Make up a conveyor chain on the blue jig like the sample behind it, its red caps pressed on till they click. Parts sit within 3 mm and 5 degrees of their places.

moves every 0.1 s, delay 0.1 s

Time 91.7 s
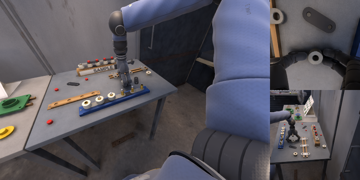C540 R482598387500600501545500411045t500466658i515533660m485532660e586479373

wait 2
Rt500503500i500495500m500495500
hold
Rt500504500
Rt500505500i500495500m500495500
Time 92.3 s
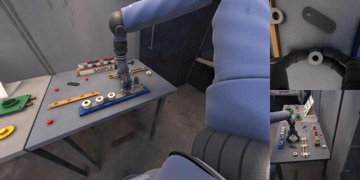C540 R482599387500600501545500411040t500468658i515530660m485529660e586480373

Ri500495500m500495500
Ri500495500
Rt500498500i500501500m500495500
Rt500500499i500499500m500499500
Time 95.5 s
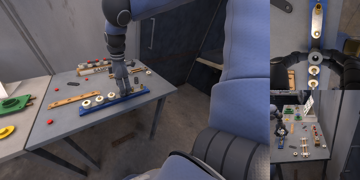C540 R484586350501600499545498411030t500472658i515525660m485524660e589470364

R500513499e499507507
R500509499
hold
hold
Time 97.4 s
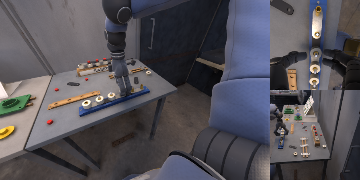C540 R484581352500600499543499410044t500466659i515533660m485533660e590468363

R496474543500515500500e504499498
R495481549500517500500e500501502
R495485551501518500500e496503504
R495488551501518500500e493504506
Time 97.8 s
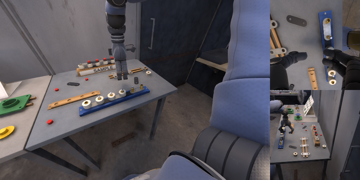C540 R482571371499600498522498402044t500466659i515533660m485533660e592467361

R494491551501519500500e489496500
R494493552501519500500e485490496
R495493552502519500500e484495501
R495495552502519501500e485503508
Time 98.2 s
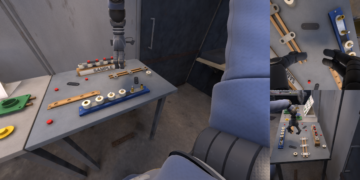C540 R480567394498600497494497400044t500466659i515533660m485533660e587465361

R495497553502519501500
R495498554502519500500
R494500554502519500500
R494501553502518500500e475509514
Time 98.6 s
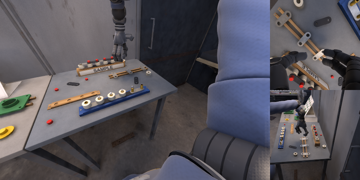C540 R477566418497600499466498406044t500466659i515533660m485533660e579467365

R495502552502518500500e473509513
R494503552502519500500e472513515
R494505553502519500500e470516516
R494507552502518500500
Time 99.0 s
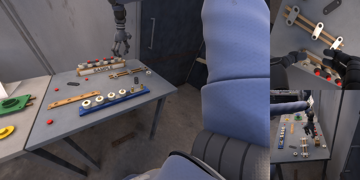C540 R475567441497600500441498419044t500466659i515533660m485533660e567471370

R494508552502519500500
R494510550502519500500
R495515550502518500500
R495521549502517499500
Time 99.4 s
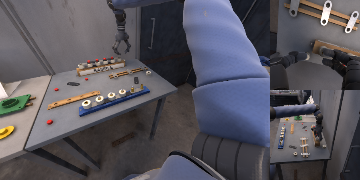C540 R473571464496600502421498439044t500466659i515533660m485533660e552479377

R495527540502514499500e465531515
R496534525502509500500
R499532512502505500500
R500525504
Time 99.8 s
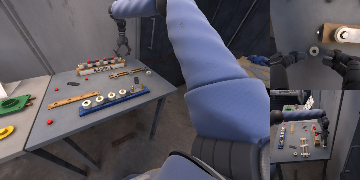C540 R472584479497600503411499454044t500466659i515533660m485533660e539490383

R498515500
R498505498
hold
hold
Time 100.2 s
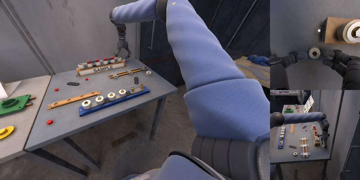C540 R471589480497600504411500454044t500466659i515533660m485533660e540495386

hold
R500504502
R500509504
R499514502
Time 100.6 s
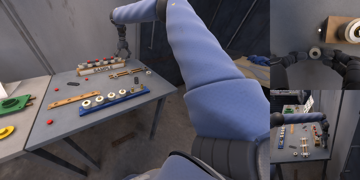C540 R472591481497600504411500454044t500466659i515533660m485533660e540495386

R499515500
R500512499
R500507498501500500500
R499503498
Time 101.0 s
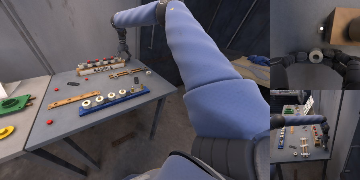C540 R472597481497600504411500454044t500466659i515533660m485533660e541499388

hold
hold
hold
Rt500507500i500495500m500495500
hold
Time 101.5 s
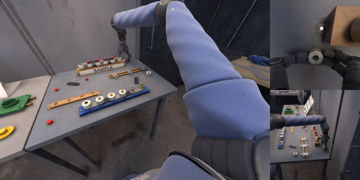C540 R471598481497600505411500454044t500466659i515533660m485533660e541499388

Ri500495500m500495500
Rt500503500i500495500m500495500
Rt500497500i500499500m500495500
Rm500495500
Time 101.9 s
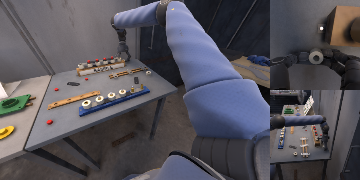C540 R471598481497600505411500454033t500472659i515528660m485527660e541499388

Rt500499499i500499499m500500499
Rt500504498i500497499m500500499
Rt500507497i500495498m500499498
Rt500503499i500497499m500498499
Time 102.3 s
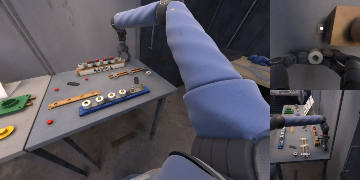C540 R471598481498600505411500454033t500471658i515527660m485525660e541499388

R500494499t500502499
R500486499t500503499i500496498m500497499
R500474498i500496499
R499462497t500504499i500495499m500496499e484486492
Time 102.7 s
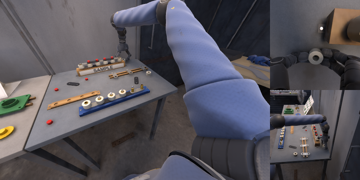C540 R471595481497600505411500454031t500472658i515527660m485525659e541498387

R501455490500498500500e489479489
R503454478500493499500t500505499
R506459466500488500500
R507470455500484500500t500506498i500495498m500496499
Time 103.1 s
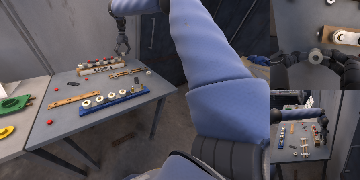C540 R472576475497600505415500448031t500472658i515526660m485524659e541488382

R509481449500483500500t500506498i500494498m500495499
R508488445499481500500t500507497i500493497m500495498e539480486
R508493445499481499500e536483486
R508496444499480499500m500494498e536488487
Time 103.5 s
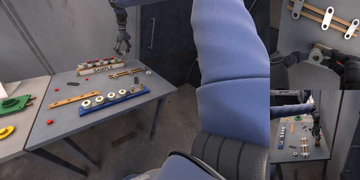C540 R476569454496600505431501427030t500472658i515526660m485524660e560476375

R509498443499480500500e536492488
R509500444498481500500e534495489
R509502444498481500500e531496490
R508503445499480500500e530497490
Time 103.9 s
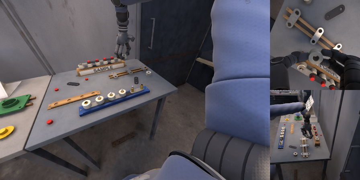C540 R480569430496600504455501411030t500473658i515526660m485524660e576470368

R508504445499480500500e528499491
R508504445499481500500e525500492
R508505444499481500500e524501492
R508506445498481500500e522501492
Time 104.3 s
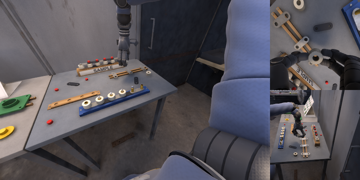C540 R484571406495600503483502401030t500473658i515526660m485524660e589469363

R509507445498480499500
R508507445499480500500
R508507444499481500500e519503493
R508507446499481500500e515501493
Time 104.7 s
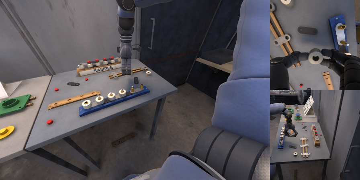C540 R488574382495600501513502401030t500473658i515526660m485524660e599468359

R507507447499481500500e513501494
R507507451498483500500e511502495
R506506460498486500500
R504504471499490500500
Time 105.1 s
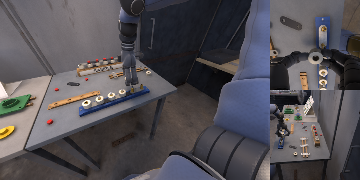C540 R492578361495600499538501408030t500473658i515526660m485524660e604467355

R502502482499494499500
hold
hold
hold
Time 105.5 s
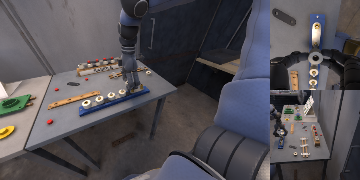C540 R493579355496600498545500411030t500473658i515526660m485524660e605467355

hold
R504499501499500500500
R508501503498500500500
R510505504498500500500
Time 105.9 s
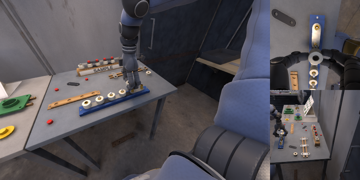C540 R494579356496600497545499411030t500473658i515526660m485524660e606468355

R509509504498500499500t500506499i500492497m500494497
R505512502e503507505
R501514500e500506505
R500515499e499507507
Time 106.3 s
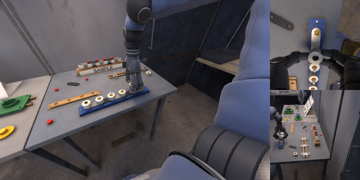C540 R497584357497600494545496411030t500472659i515526660m485523659e608471357

R499515498
R499514499
R499511499
R500505499
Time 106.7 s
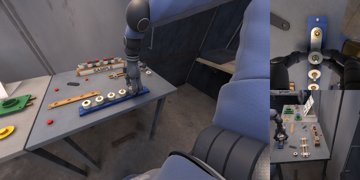C540 R497591357497600494545496411030t500472659i515526660m485523660e607474360

hold
R500500499
hold
Rt500505499i500494498m500495498
Rt500502499i500498499m500498499
Rt500499500i500501500m500501500
Rt500498500i500502500m500502500
Rt500496500i500503500m500503500
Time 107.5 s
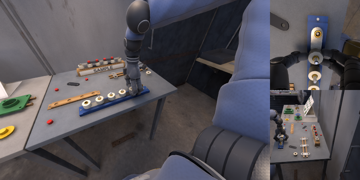C540 R497592357497600495545497411032t500471659i515527660m485524660e607475361

Rt500495501i500504500m500504500
Rt500495500i500505500m500508500
Rt500497500m500506500
Ri500502500
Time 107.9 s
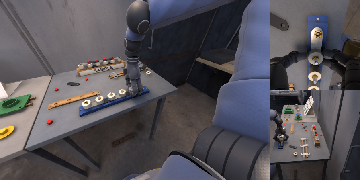C540 R497592357497600495545497411042t500466659i515531660m485530660e607475361

hold
R499498499
R499491499
R500483499
R501475500e508492488
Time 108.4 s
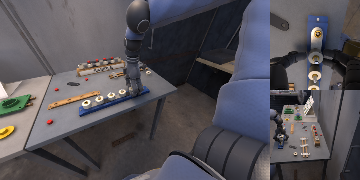C540 R497591357497600494545497411045t500465659i515532660m485532660e607474360

R502471504501498500500e510491486
R509477518501495500500e512497490
R517488532501492499500e514504496
R521498541501490499500e513509500
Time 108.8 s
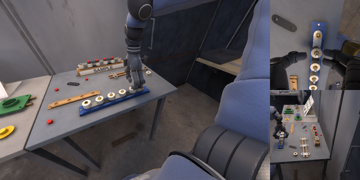C540 R499580361496600495548498412045t500465659i515532660m485533660e611471355

R522504545501489499500e511511502
R523507545502488499500e509511503
R523509544503488499500e508510503
R523510544503489499500e507510504
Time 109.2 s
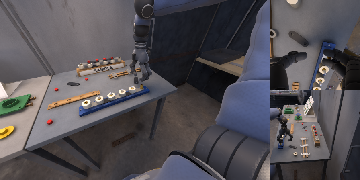C540 R509581380498600495562498422045t500465659i515532660m485533660e616475355

R523510545503489499500e505510505
R523511545503489499500e504510505
R523511544503489499500e503509505
R522509541503489499500
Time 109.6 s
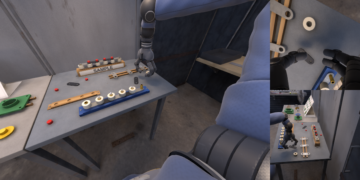C540 R519586400498600497574499433045t500465659i515532660m485533660e618479357

R518507535502491499500
R513505526502493499500
R509503517502495499500
R505500508
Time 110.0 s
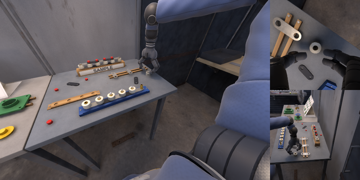C540 R527590416499600498583500444045t500465659i515532660m485533660e619482358

R501499502
hold
hold
R500504498501500500500
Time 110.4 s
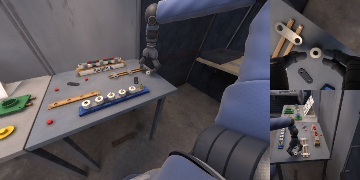C540 R528590419500600499584500446045t500465659i515532660m485533660e618482359

R500509497
R500514498
R499516499
R499512499e505517509
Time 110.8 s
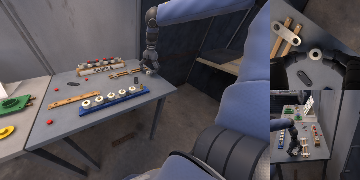C540 R528594418500600500584500446045t500465659i515532660m485533660e619484360

R500506498e507518508
R501503498
hold
hold
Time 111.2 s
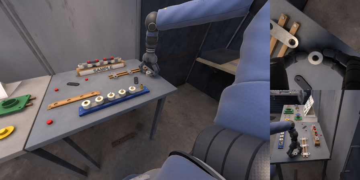C540 R528598418500600500584500446045t500465659i515532660m485533660e621489362

Rt500502500i500496500m500496500
Rt500503500i500495500m500495500
hold
Rt500506499i500495500m500495500
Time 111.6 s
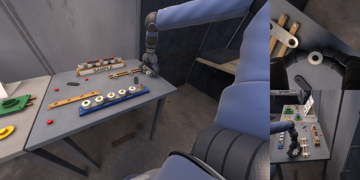C540 R528598418500600500584500446041t500467659i515530660m485530660e621489363

Rt500505500i500495501m500495501
Ri500495500
Rt500498500i500501500m500495500
R499499499t500500499i500499499m500499499
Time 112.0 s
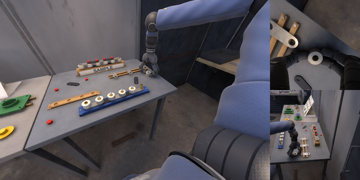C540 R529598418500600500584500446033t500471659i515526661m485525660e621489363

Rt500503498i500497499m500498499
Rt500507497i500495498m500497498
R499497498t500506498
R498492495500501500500i500495499m500496499
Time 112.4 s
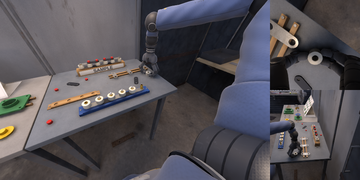C540 R528598418500600500584500446032t500471658i515526660m485524660e621489363

R496487489500503500500
R491482477500506500500
R486480465500509500500
R483479456500511500500t500505498i500494498m500496498
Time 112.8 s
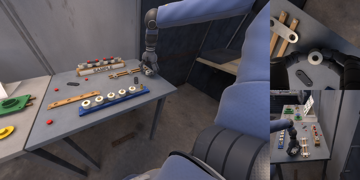C540 R527594413500600500581500442031t500471658i515526660m485523660e621487361

R481480451500512500500t500506498e500489492
R480482450499513500500t500507498i500493498m500495498e498488492
R480483449499513500500i500493497e497490494
R479485448499514500500e496490495
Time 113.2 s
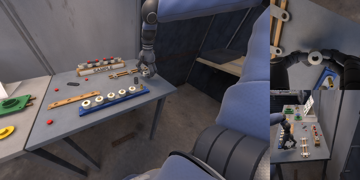C540 R519586394500600501569501428031t500471658i515525660m485523660e621482357

R480487449499514500500t500507497e494489496
R480491451499513500500e494491498
R482495456498511501500e493493499
R487500468498508501500
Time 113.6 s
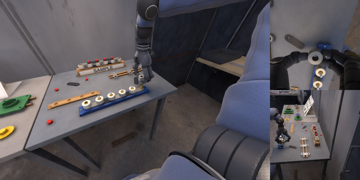C540 R511581372500600502553502415030t500472658i515525660m485523660e618476355

R491503478499505500500
R495502488499503500500
hold
hold
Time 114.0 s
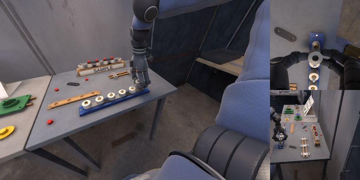C540 R507582362500600501545501411030t500472658i515525660m485523660e615474355

hold
R504500501499500500500
R509502503
R511506504499500499500
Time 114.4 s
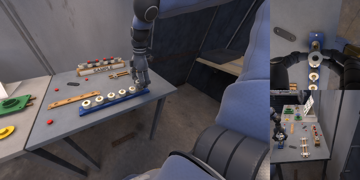C540 R507582362500600500545500411030t500472658i515525660m485523660e616475356

R510509503
R505513502e503507503
R501515500500500499500
R499514499
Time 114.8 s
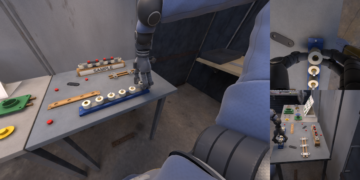C540 R511587364501600499545499411030t500472658i515525660m485523660e618478356

R499511498
R500506498
hold
hold
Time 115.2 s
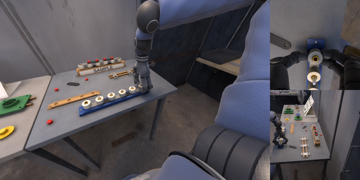C540 R511592364501600499545498411030t500472658i515525660m485523660e617480359

Rt500503499i500496499m500497499
Rt500501500i500499500m500499500
Rt500499500i500501500m500502500
Rt500497500i500503500m500503500
Rt500496500i500504500m500505500
Rt500494501i500506500m500508500
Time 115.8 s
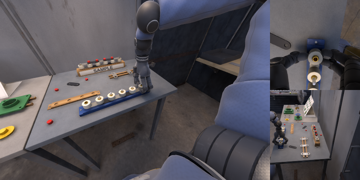C540 R511592364501600499545498411035t500469658i515527660m485525660e617480359

Rt500497500i500504500
Rt500499500
R499494499t500501500
R499486499
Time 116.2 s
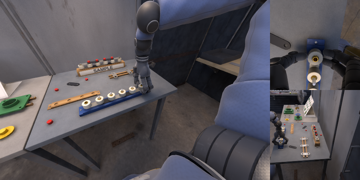C540 R511592364501600499545498411044t500466658i515532660m485532660e617480359

R499478501500501500500
R498471503500503500500e505491489
R494473513500510500500e499491493
R489483527500520500500e490496503
